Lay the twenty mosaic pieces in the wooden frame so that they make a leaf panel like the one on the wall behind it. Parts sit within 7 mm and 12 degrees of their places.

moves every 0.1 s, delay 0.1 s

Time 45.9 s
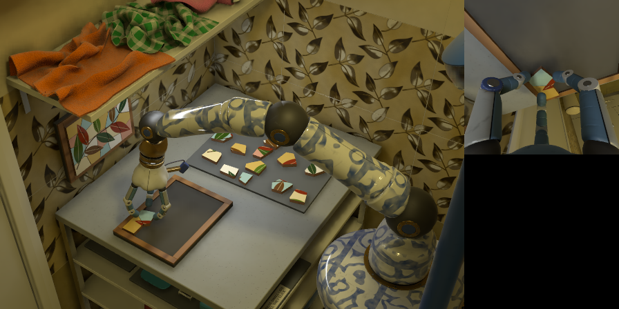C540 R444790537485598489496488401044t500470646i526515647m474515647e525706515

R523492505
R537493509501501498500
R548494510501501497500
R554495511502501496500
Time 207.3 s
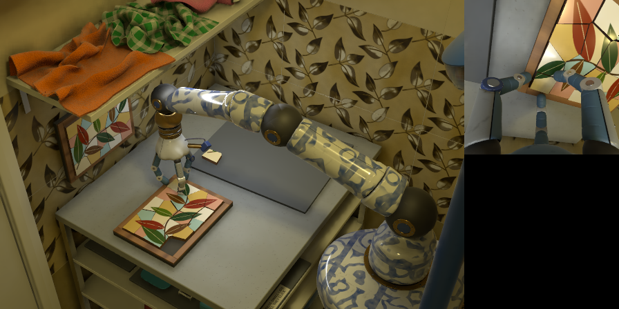C540 R460794566506599487435494424046t500471646i527516646m472516646e524720532

hold
hold
R499499500t500499500m499501500
R499496500
R499492500t500498501i501500501
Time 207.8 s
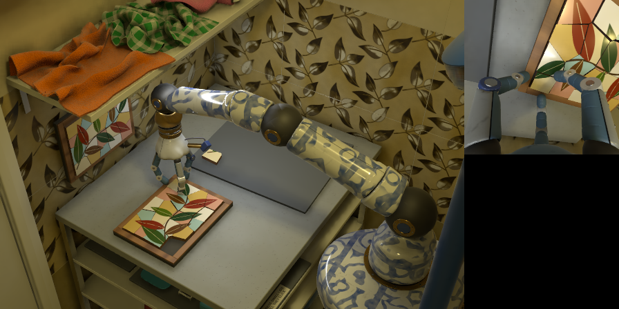C540 R460793566506599487435494424047t500469646i527516646m472516646e524720532

R499490500t500497501i502501501m499501501
R500489502501501500500i502501501m499501501
R503490506501504499500i502501500
R510490516502511499500t500499500e506489501
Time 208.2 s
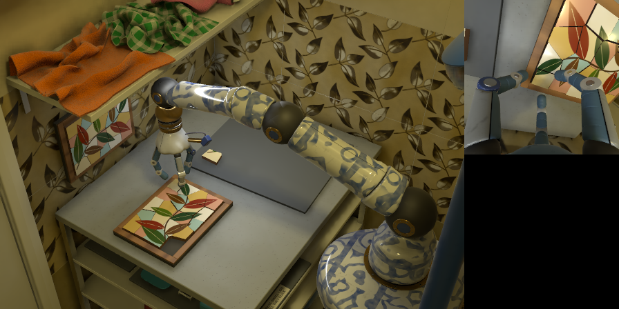C540 R461788567506599487433495426052t500466647i529517647m470517647e525718532

R517491527504517500500e510483503
R524493535505522500500e514481506
R527498540505525500500
R528502541505526500500
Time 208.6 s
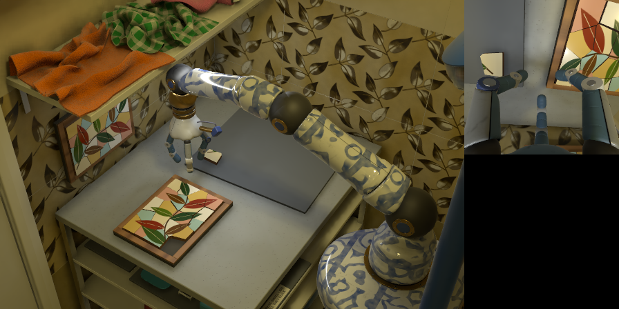C540 R471785581503600492413499450053t500466647i530517647m470517647e530712534

R527506539505526501500
R523510533505522501500
R517512526504516501500
R509511515502509500500
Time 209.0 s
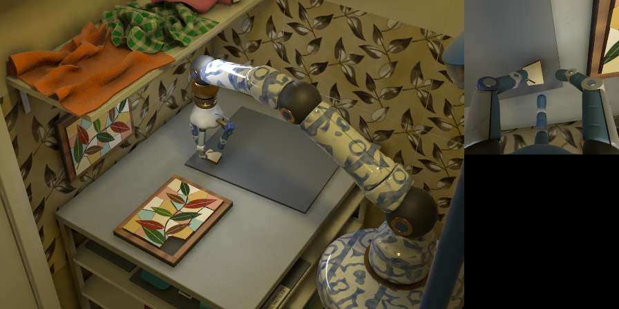C540 R482789596500600498402500481053t500466647i530517647m470517647e534709538

R503509507501504500500
R500506502
hold
hold
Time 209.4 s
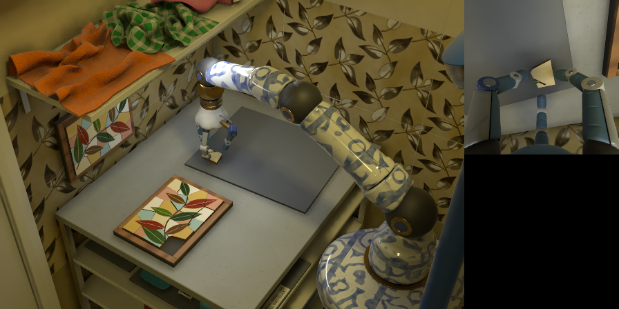C540 R483791598500600499401500484053t500466647i530517647m470517647e535710538

hold
R499507499
R499512499501500500500
R498513499
R498510500t500503500i498499500m502498500
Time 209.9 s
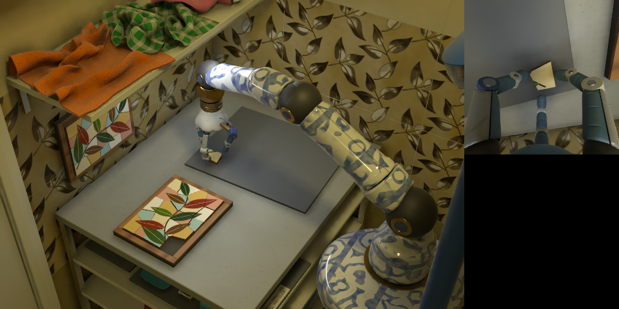C540 R483795597500600500401500484053t500466647i530517647m470517647e534710538

R499507500t500505500i496498500m504497500
R499504500m504497500
Rt500505500i496498500m505498500
Rt500499500i500499500m505498500
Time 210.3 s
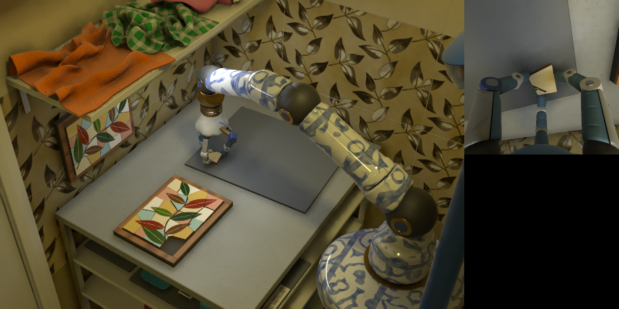C540 R483797598500600500401500484045t500470647i527516647m474515647e534711538

Rt500503499i497498499m503498499
Rt500506498i492496497m507496497
Rm506496497
hold
Rt500506498i493496498m506496498
R499499500
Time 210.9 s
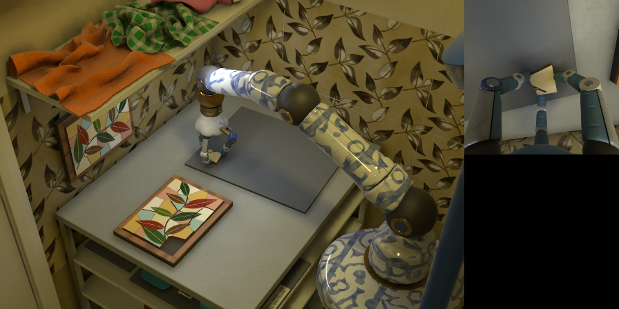C540 R483797598500600500401500484043t500470646i526515646m475514646e534711538

R499497500
R499493499
R499490499500499499500
R498489495500497499500
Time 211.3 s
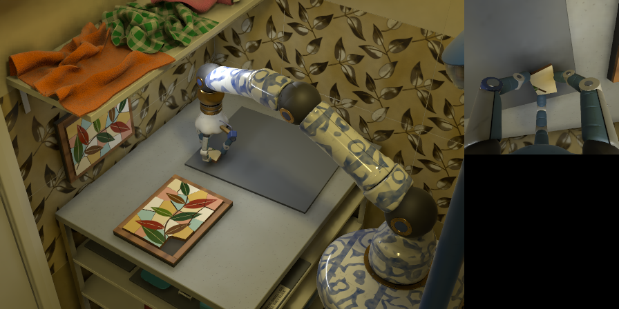C540 R483793597500600500401500483043t500471646i526516646m475514646e534710538

R496489489501494500500
R492488475501487500500
R488489460501480500500
R486491449502474499500i494495498
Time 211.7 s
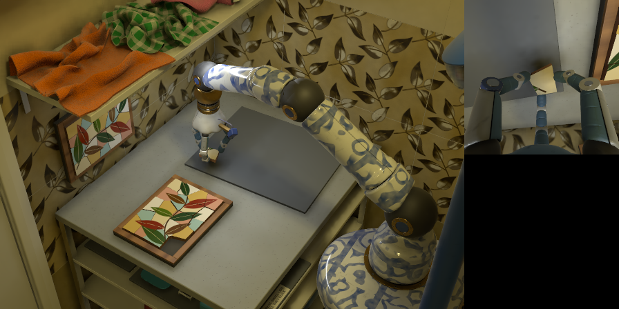C540 R480788584500600502408500461043t500471646i526516646m475514646e535703531

R485492443503470499500
R483494440503468499500e505478467
R483496440502468499500e504483469
R483497439502468498500
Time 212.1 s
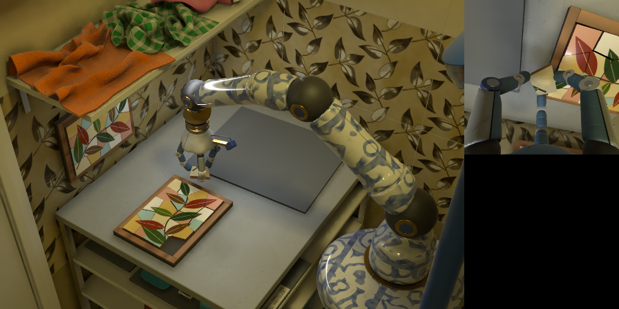C540 R473786562499600506432503427043t500471646i526515646m475514646e537693517

R483498440503468497500
R483500440503469497500
R483502440502469498500
R484503440502469497500
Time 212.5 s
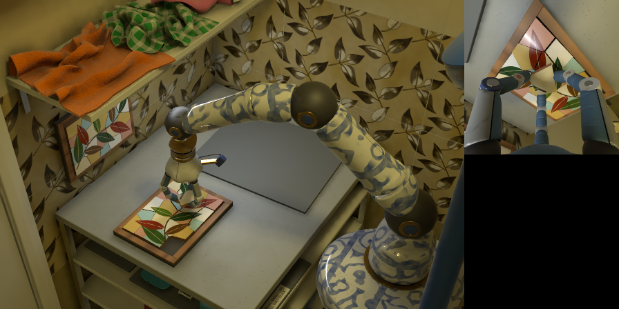C540 R465785533498600510480509402043t500471646i526515646m475514646e537690507

R485504443503470497500
R486507451502474497500
R489508462502480498500
R492509476501487499500
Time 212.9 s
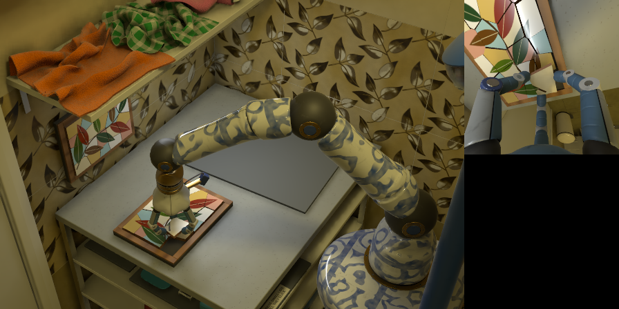C540 R460787515498599513513513402043t500471646i526515646m475514646e534691499

R495508486500493499500
R497505495
hold
R499501500
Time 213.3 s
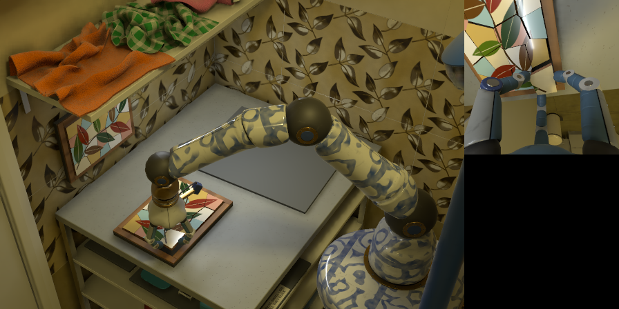C540 R460789511498599513520513403043t500471646i526515646m475514646e533692498

hold
hold
R499504500
R498507500500500499500
R498509500
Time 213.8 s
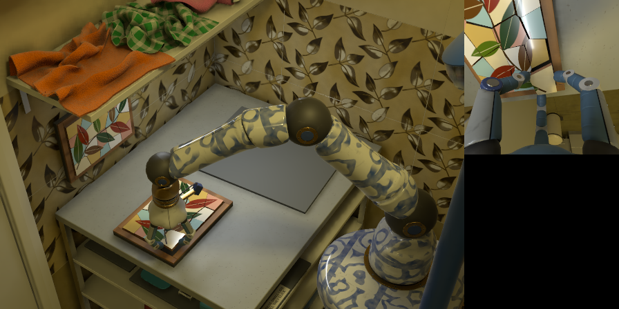C540 R459791511499599513520513403043t500471646i526515646m475514646e532693498

R498509500
R499507500
R499505500t500504499i496496499m505496498
R499503500t500501500i498499500m502499500
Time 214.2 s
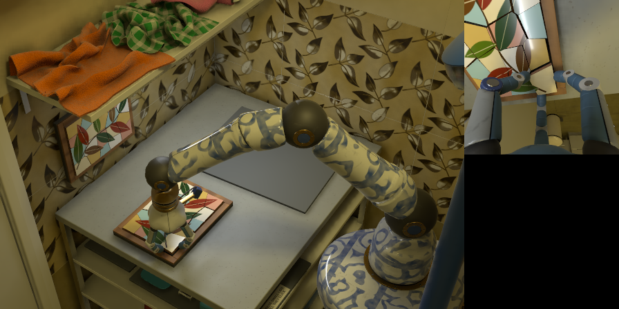C540 R459793512499599512520512403043t500470646i526515646m475514646e531694499

R499502500t500499500i501500500m499500500
Rt500499500i501501500m499501500
Rt500498500i502501500m498501500
Rm498501500
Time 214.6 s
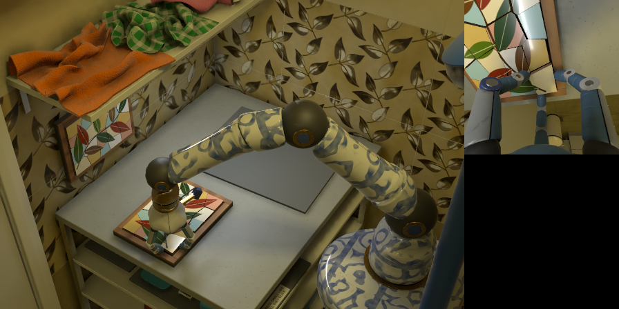C540 R459794512499599512520512403047t500469647i528516647m474515647e531694499

Rm498501500
hold
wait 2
R499499499t500499500m499501500
R499497499
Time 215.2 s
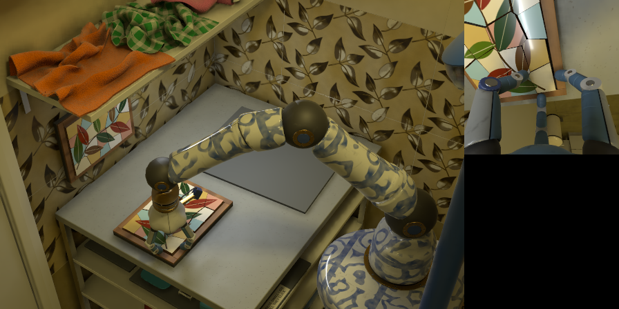C540 R459793512499599512520512403050t500467647i529517647m472516647e531694499

R499493500t500499500m498501500
R498489500t500498500i502501500m498501500
R499487500t500492500i507504500m493504500
R500486501t500487500i511507500m489506500
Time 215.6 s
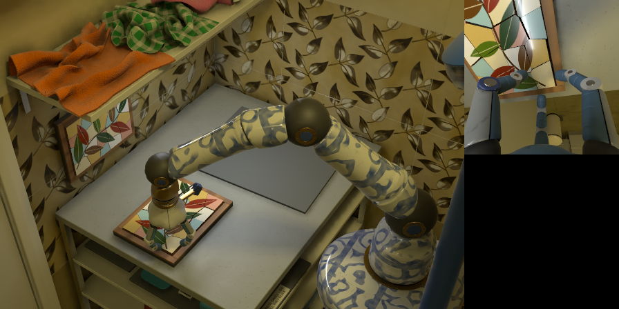C540 R460789512499599513520512403055t500464647i531518647m469518647e533692499

R503479506499500500500t500484500i515508500m486508500
R507471511498500500500t500483500i516509500m484509500
R513466519496500499500t500482500i516509500m484510500
R518467527496500499500t500482500i516510500m483510500e523482512
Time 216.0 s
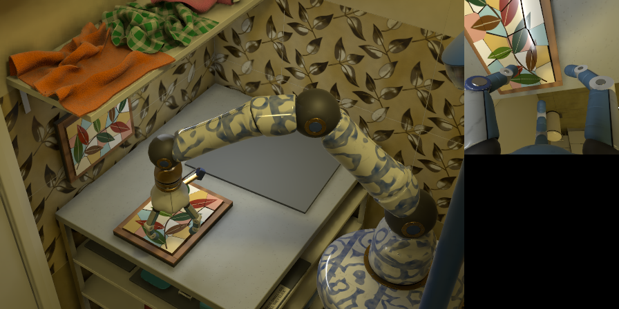C540 R463777516499600509520509402096t500443647i548528647m452528647e539687502

R522470532495500499500t500484500i516510500m484510500e524483512
R523474532495500499500t500482499i516510499m484509499
R520479528496500498500t500487500i513507499m488507499
R515483522497500498500
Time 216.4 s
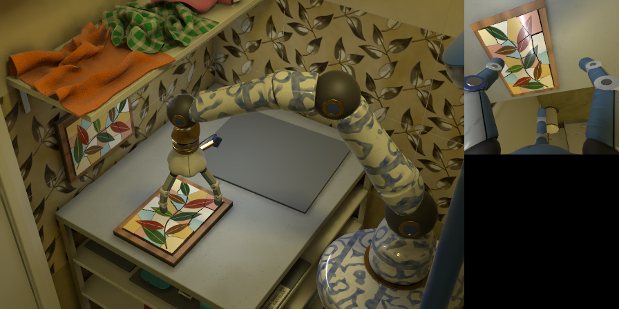C540 R473765529499600502520503402141t500421647i568540647m432539647e549681506

R508487514498500499500t500496500
R504491507
hold
R499500500
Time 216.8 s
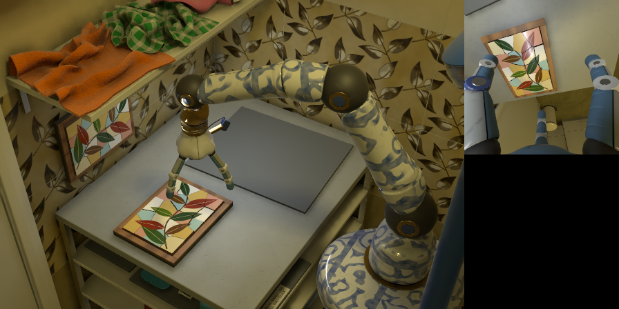C540 R476761533500600500520501402142t500417647i571541646m429541646e551680508

Rt500501500
hold
hold
hold
